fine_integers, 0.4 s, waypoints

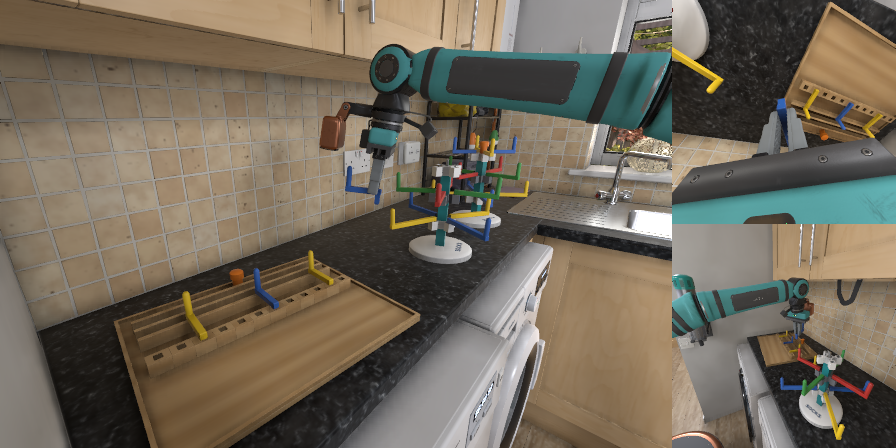R 688 324 224, 11 14 -98, -75 67 1, 11. Base. Camera 132 698 363, 85 -43 -31, -46 -89 -2
68755,32432,22354,-12168,27188,1178,1073,0,0,0

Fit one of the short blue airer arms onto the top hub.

71180,15402,30115,-18219,23400,1920,0,2,4,0
